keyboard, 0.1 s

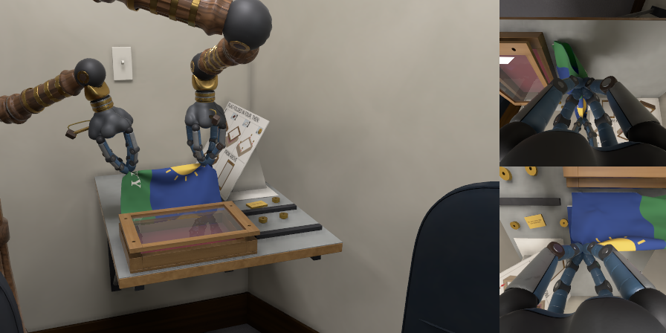R -130 419 1482, 0 100 0, -91 0 41, 5, tips 0 -12 179, 11 0 180, 0 12 180, -10 -1 179. L -355 420 1398, 27 96 10, -88 20 42, 2, tips 0 11 179, 9 0 179, -2 -11 179, -9 0 179. Base. Camera 587, 0 29 96, 100 -1 0

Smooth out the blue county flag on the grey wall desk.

R> r4 x5 L> r4 l1 x2
